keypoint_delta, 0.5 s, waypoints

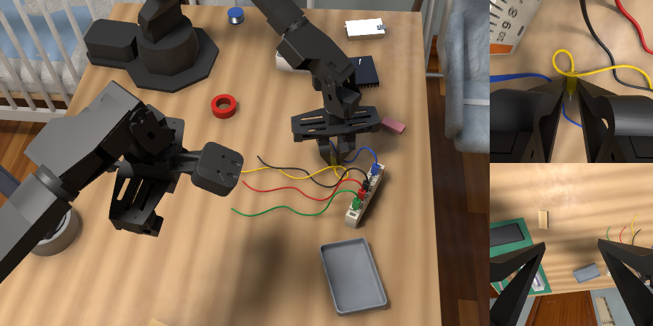R -154 596 363, -1 100 2, 24 -1 97, 66. L 102 821 595, 1 100 -9, -99 0 -10, 11. Camera 833, -6 81 59, 100 8 0

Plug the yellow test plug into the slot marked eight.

R500503499506499526493499476 L499477496502500505494500500
